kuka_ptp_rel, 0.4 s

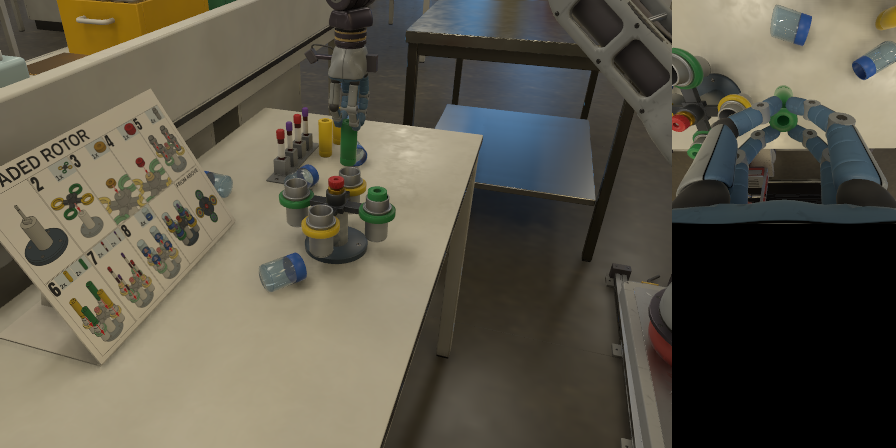R joints 29 47 63 0 70 61, 906 -346 185, 0 0 -100, 0 -100 0, 3, tips 20 -9 145, 18 10 145, -18 12 146, -18 -13 146. Torso joints 385. Base. Camera 598 687 601, 26 -81 -52, -95 -31 0

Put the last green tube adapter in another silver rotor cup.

PTP_REL {A1 -7.39, A2 -3.63, A3 1.89, A4 -0.17, A5 1.60, A6 7.41}
GRIP(0.0)
